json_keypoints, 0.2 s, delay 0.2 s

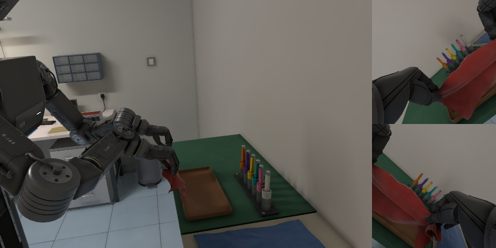R 545 -67 151, 34 1 -94, 94 1 34, 0, tips 14 35 106, 22 43 106, 3 42 107, -10 39 102, -23 40 92. L 542 111 151, 34 1 -94, -94 -2 -34, 0, tips 14 -32 105, 18 -43 106, 4 -38 105, -11 -38 103, -23 -40 92. Base. Camera 515 -824 564, 10 94 -32, 99 -13 -7
{"right": {"points": [503.8, -68.1, 263.8, 535.4, -67.1, 147.6, 554.2, -66.8, 154.5], "thumb": [14.2, 34.6, 105.9], "index": [22.0, 43.4, 105.9], "middle": [3.4, 41.8, 107.0], "ring": [-10.3, 38.6, 102.4], "little": [-23.2, 39.7, 92.0]}, "left": {"points": [501.1, 109.7, 264.2, 533.0, 110.4, 148.1, 551.8, 110.7, 154.9], "thumb": [14.3, -32.4, 105.1], "index": [18.2, -42.6, 105.6], "middle": [3.8, -37.7, 105.1], "ring": [-10.9, -37.9, 102.6], "little": [-23.5, -39.7, 92.1]}, "base": [0.0, 0.0, 0.000]}

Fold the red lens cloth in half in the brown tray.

{"right": {"points": [499.3, -76.3, 231.8, 528.1, -75.3, 114.9, 547.0, -75.0, 121.3], "thumb": [15.1, 57.0, 97.7], "index": [16.6, 30.3, 100.1], "middle": [3.7, 33.1, 102.0], "little": [-22.6, 40.2, 91.9]}, "left": {"points": [498.4, 101.6, 244.7, 526.7, 102.8, 127.7, 545.7, 103.1, 134.0], "thumb": [14.7, -50.3, 98.1], "index": [16.6, -31.5, 101.4], "middle": [3.9, -33.5, 102.5], "ring": [-10.9, -37.8, 102.6], "little": [-23.4, -39.7, 92.1]}, "base": [0.0, 0.1, 0.000]}
